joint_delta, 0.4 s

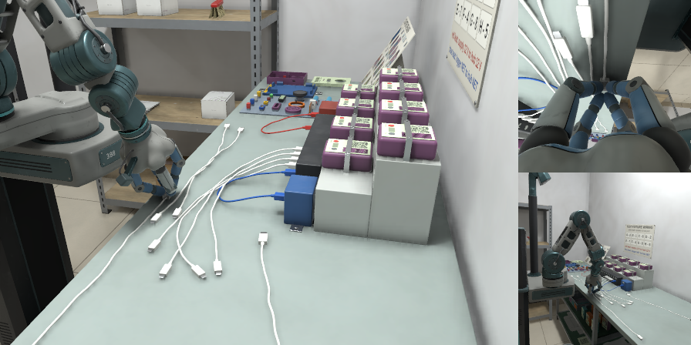R joints 107 -106 24 135 -26 15 -131, 304 -18 829, 7 43 -90, -75 62 23, 6, tips 0 -16 158, 17 0 158, 0 9 158, -11 0 158. Torso joints 575. Base. Camera 743 -795 1276, -26 86 -44, 96 28 -1

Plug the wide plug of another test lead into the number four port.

R515485492520505461480524t500492500i507500500m500515500r487500500 B500500500
